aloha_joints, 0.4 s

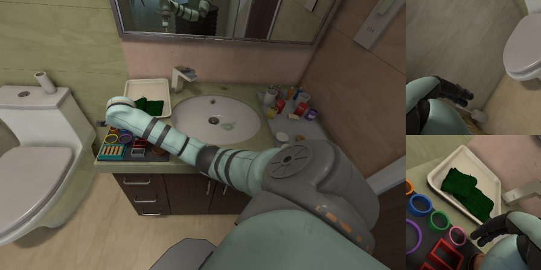R joints 40 18 -16 86 36 -125 110, 572 -250 82, 0 0 -100, 65 -76 0, 68, tips 13 -1 104, 18 80 105, 3 80 105. L joints 120 77 -147 136 -164 69 -67, 399 328 138, 0 0 -100, -87 -50 0, 81, tips 13 10 103, 18 -89 104, 3 -90 105. Torso joints 275. Base. Head -46 45. Camera 97 -58 600, 42 -51 -75, -72 -69 7
[2.087, 1.348, -2.558, 2.369, -2.869, 1.204, -1.175, 1.00, 0.013, 0.010, 0.103, 0.018, -0.089, 0.104, 0.003, -0.090, 0.105, 0.703, 0.319, -0.278, 1.504, 0.635, -2.184, 1.927, 0.85, 0.013, -0.001, 0.104, 0.018, 0.080, 0.105, 0.003, 0.080, 0.105, 0.275, 0.000, 0.000, 0.000, -0.806, 0.784]

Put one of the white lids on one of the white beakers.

[2.087, 1.347, -2.558, 2.369, -2.869, 1.205, -1.175, 1.00, 0.013, 0.010, 0.103, 0.018, -0.089, 0.104, 0.003, -0.090, 0.105, 0.534, 0.453, -0.128, 1.678, 0.705, -2.218, 1.886, 0.85, 0.013, -0.001, 0.104, 0.017, 0.080, 0.105, 0.003, 0.079, 0.105, 0.275, 0.000, 0.000, 0.000, -0.806, 0.784]
